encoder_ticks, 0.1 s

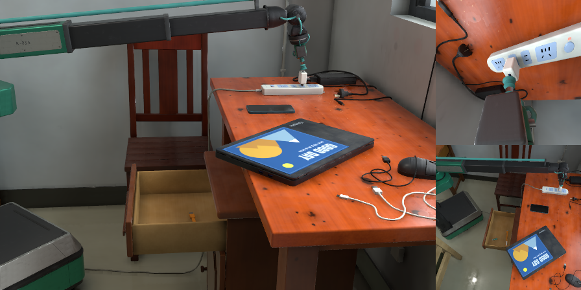R joints 45 95 305 308 0 -82 100, 853 -799 400, 17 -16 -97, -55 80 -23, 40. Torso joints 458. Camera -793 -1721 819, 73 58 -36, 63 -78 2
2559,3133,305,308,2050,1115,3189,40,458

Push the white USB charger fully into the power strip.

2559,3130,306,310,2049,1118,3188,40,458
